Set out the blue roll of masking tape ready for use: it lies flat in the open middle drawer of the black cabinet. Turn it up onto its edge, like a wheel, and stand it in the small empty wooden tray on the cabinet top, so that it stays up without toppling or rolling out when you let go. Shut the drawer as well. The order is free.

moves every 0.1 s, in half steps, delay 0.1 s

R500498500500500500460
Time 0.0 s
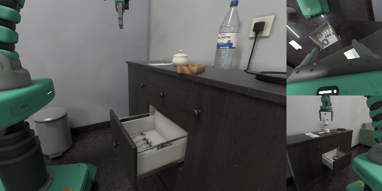C518 R470471459500600500488500599110e421397424

R500506500500500500460
R503518500500500500460
R508538499
R514560498500498497500
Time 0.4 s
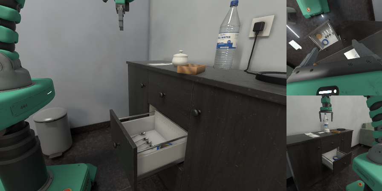C518 R471476459500600500488500599110e422399425

R518578498502498494500
R523590499501496491460
R527596497501494488471
R526598494501494486500
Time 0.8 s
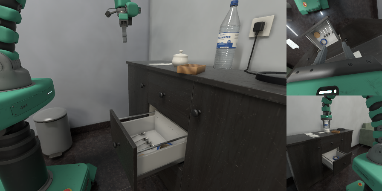C518 R476496459504600500485501599041e426406428

R529596491502492484500
R528596488502492484500
R531596488502492484500
R529596487500492483500
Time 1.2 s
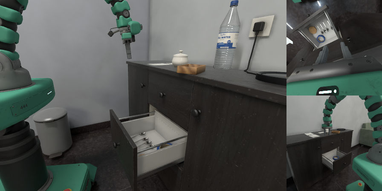C518 R482518457515599502479501598041e430416431

R531594485501492481500
R530594480502492484500
R531592478502492484500
R530594475502492484500
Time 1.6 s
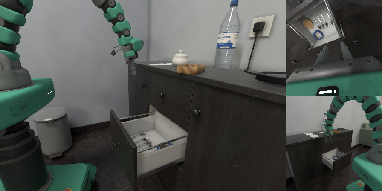C518 R489540453525597504474503596041e437429434

R532590476502492484500
R534590473500490483500
R532592469500490483500
R533588467503492482500
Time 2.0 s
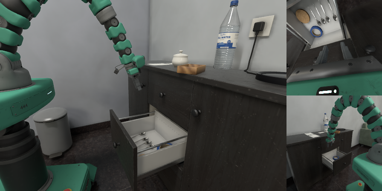C518 R497561447536593506467506594041e446446435

R536586464503492482500
R537586463502492484500
R537584460502492484500
R536584457500492483500
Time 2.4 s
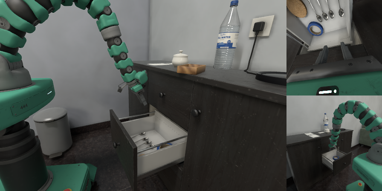C518 R505581439545588510463508592041e456465432

R536582454500492483500
R538582454502492484500
R538582454502494487500
R539578459501494488500
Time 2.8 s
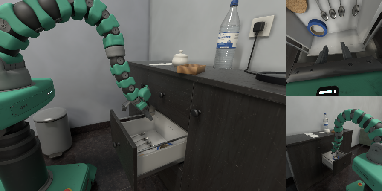C518 R513601429554583514459512590041e465486426

R533572465500494490500
R528560471
R521544481501498496500
R515526489
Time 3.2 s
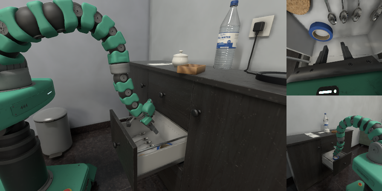C518 R520615424557581515457514589041e471501417

R505516494501500498500
hold
hold
hold
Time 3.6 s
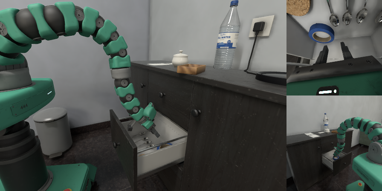C518 R521617423558580516457514589041e472504415

hold
R500496500
R500494500
hold
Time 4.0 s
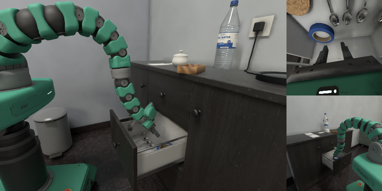C518 R521617423558580516457514589041e472504415

hold
R500500500
R507510500
R516524499
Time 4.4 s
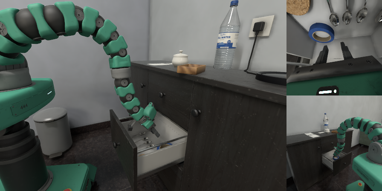C518 R521618423558580516457514589041e473505415

R526542499
R531554498
R527554497
R523542499
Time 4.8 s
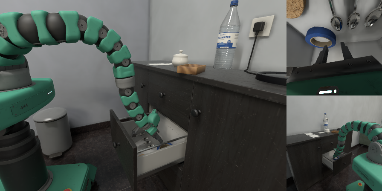C518 R528629422557580515457514589041e478516409

R514534501
R513522502
R507514500
R503510500
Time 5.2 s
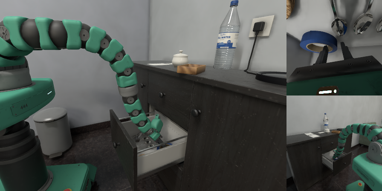C518 R531635422558580516457514589041e480523406

hold
hold
R498496499500500500460
hold
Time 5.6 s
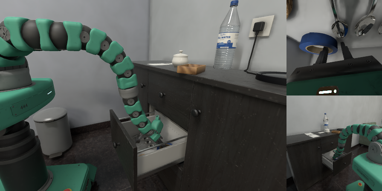C518 R531636422558580516457514589041e480523406

hold
hold
hold
hold
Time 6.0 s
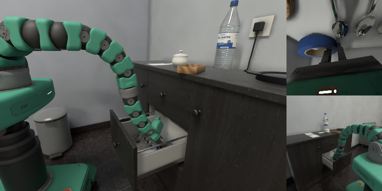C518 R531636422558580516457513589019e480523406

R497490500
R494478501
R490458497
R482440497
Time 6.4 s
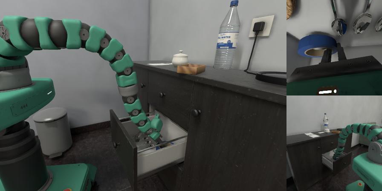C518 R529632422557580516457513589019e479519407

R475420497498498499500
R465408494494496501500
R459402495489490502500
R453406493480486503500
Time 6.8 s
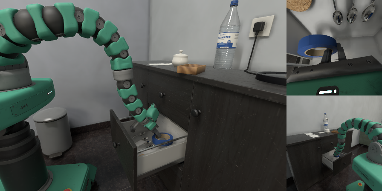C518 R521613421557581515453517587019e471500415

R455412494475482504500
R459418495472478504500
R460428493471478506500
R464432496471478506500
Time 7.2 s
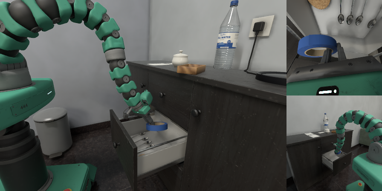C518 R512596419552585507440531573019e461482426

R468430497471476506500
R465432494471476506500
R467430494471478506500
R469432495471478506500
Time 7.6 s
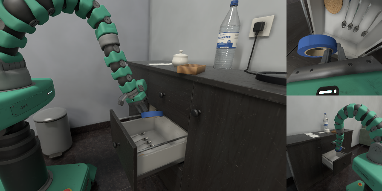C518 R504581417548588497427542553019e451468432

R470430493471476506500
R473430493471476506500
R476428492471478506500
R477428494472476504500
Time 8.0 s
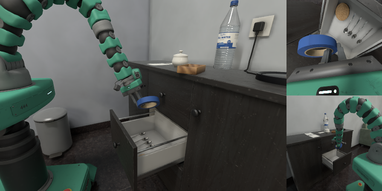C518 R498566415546588486417548529019e442454435

R481426492471476506500
R486424492471476506500
R489426492471478506500
R494422491470478503500
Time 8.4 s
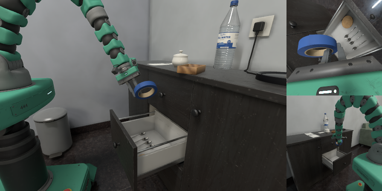C518 R494550412546585475412548503019e434442435

R503422492472476504500
R507424490471476506500
R517424490471476506500
R524426488470476503500
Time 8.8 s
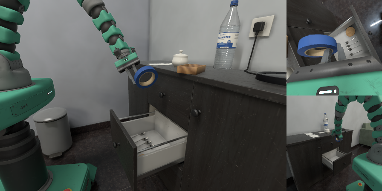C518 R496533410548581466412542477019e429430431

R532432486470476503500
R539434487470476503500
R545438488472478504500
R546442484472478504500
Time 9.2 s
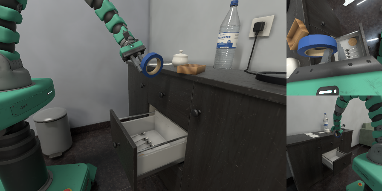C518 R505519406552575458417531454019e431424427

R552446486470476503500
R557446487472476502500
R560450489473476503500
R564452487472476504500
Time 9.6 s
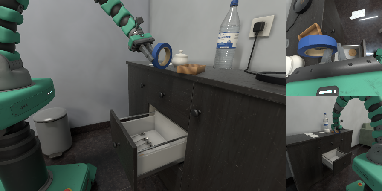C518 R517508403557567453426516434019e436422425

R577450486473478503500
R583452484477480501500
R578462488483484500500
R564476490490490500500
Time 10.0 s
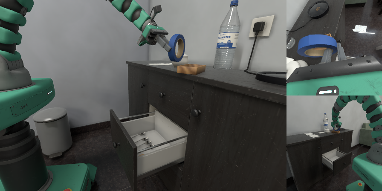C518 R535499400562561450436501423019e446423421

R549484494494494498500
R531490495
R514496501
hold
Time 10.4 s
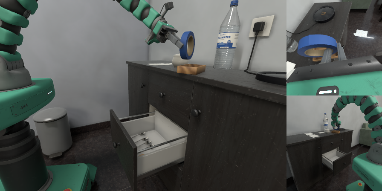C518 R542497398563559449438499422019e451425419

R499496502
hold
R500498500
R507498500498500503500
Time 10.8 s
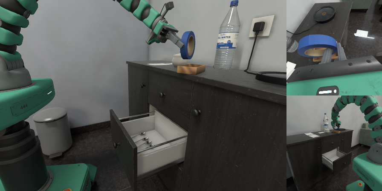C518 R543497398563559450438500422019e451425419

R516502499495502506500
R527512497492504511500
R530524492491504513500
R524532495493502507500
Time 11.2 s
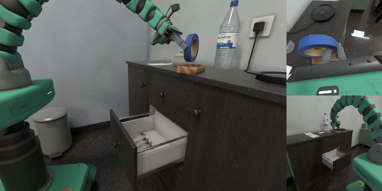C518 R548500397557561445436490424019e459430419

R512536497496500502500
R504530498
R498524499
R497516500
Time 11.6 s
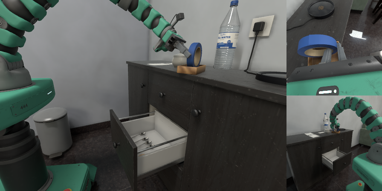C518 R550508397556561444436488424019e463435421

R500512500
R500512500
R500514500
hold
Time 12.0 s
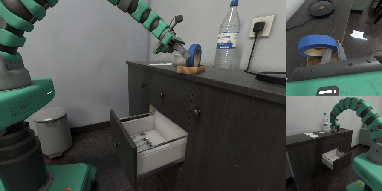C518 R550508397557560444436490424019e462436421

hold
R500508500
R500502500499500504522
hold
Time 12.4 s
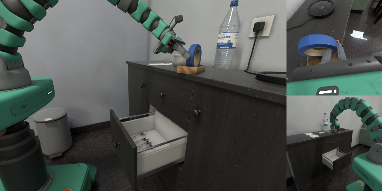C518 R550508397557560444436489424019e462436421

hold
hold
hold
hold
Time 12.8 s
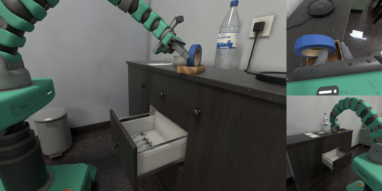C518 R550509397556561444436488424041e463436421

R490496507
R479496515
R465500521
R449506522502500501500
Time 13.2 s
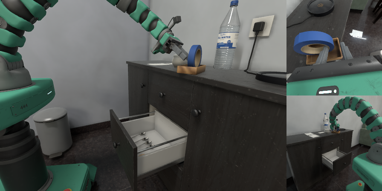C518 R545510400556561444436488424041e460435423

R434514516503500502500
R419526503508500506500
R410540491516500509500e458474477
R405548488523500512460
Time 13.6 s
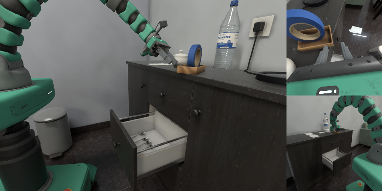C518 R529516401555566448438491422041e449431424

R402554488527498517500
R405556488530498517500
R405556488531498518500
R405560491530498520500
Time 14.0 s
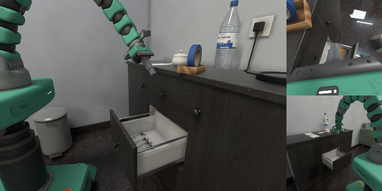C518 R508529398547581465440501420000e441426414

R408562490530500520500
R413566494531500518500
R415574495531498518500
R419576496531498518500
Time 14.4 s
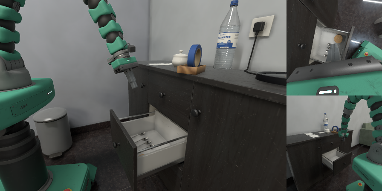C518 R488544396537592485440511421000e439428405

R427580499531498518500
R433584501530498517500
R437590501530498517500
R448586504527498514500
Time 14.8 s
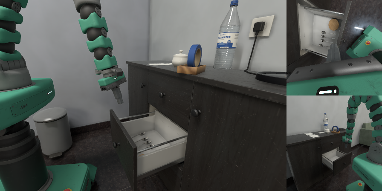C518 R473564396526597506440521423000e445441402

R464562501517498510500
R480538500509498504500e522542494
R489526502506498502500e519528487
R492526501e527522463
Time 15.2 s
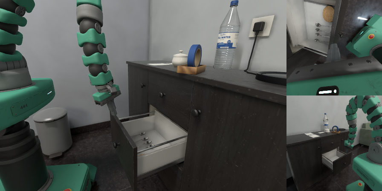C518 R468575397521597515440524424000e450452401

R493526503502500501500e533518427
R490526503503500502500e532522412
R489528505e526530420
R485554504503498502500
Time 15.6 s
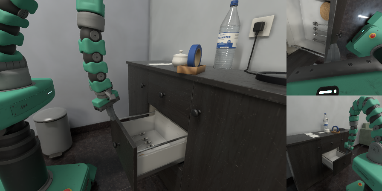C518 R466582397520597516439525425000e457457385

R479582505502498501500
R484580508
R496560512
R517532515
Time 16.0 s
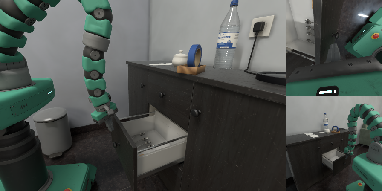C518 R463598399519597517439525425000e464475389

R529510518502500497500
R544498522506500492500
R554496527509500487500
R571496534516500482500
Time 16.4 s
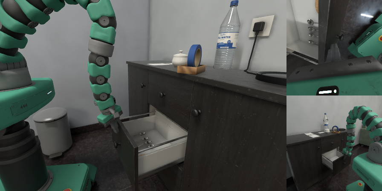C518 R472600404524595521441531426000e466477390

R579494538518500479500
R581496539518500479500
R583496543518500479500
R586496542518500479500
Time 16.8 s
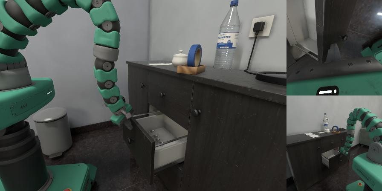C518 R491600413538586533447550431000e471482386

R584496541518500479500
R582496540519500477500
R583496543519500477500
R575496540517498480500e505556435
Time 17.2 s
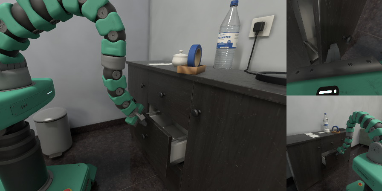C518 R509600422551574544456566440000e476490386

R572494537517498480500
R572500530517500480500
R564504524513500482500
R541498518508500489500
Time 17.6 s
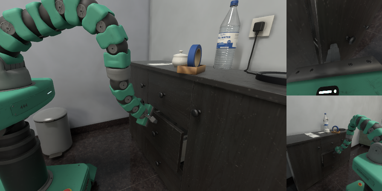C518 R524600428559562551465577447000e478499381

R524496515507500493500
R519498511505500494500
R516498509504500495500
R511498505
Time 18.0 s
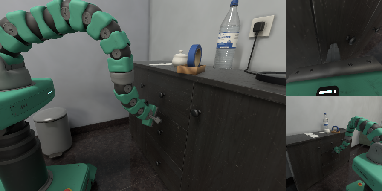C518 R529600431562558554468581450000e479502383

R508498506
hold
R509498504
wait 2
R497496500
R485496494500500500540
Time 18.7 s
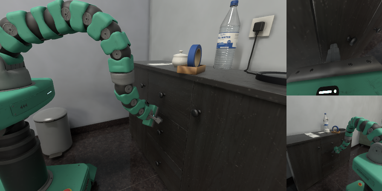C518 R529600431561558554468581450000e479502383

R457492481500500500540
R438484470500500500540
R433474469500500500540
R437470471500500500520
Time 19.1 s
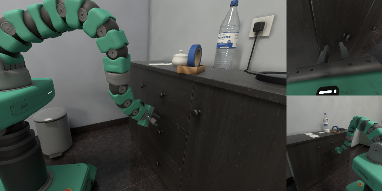C518 R518598426562558553468580450055e475500374

R454472479e476486448
R472480487
R485490494
hold
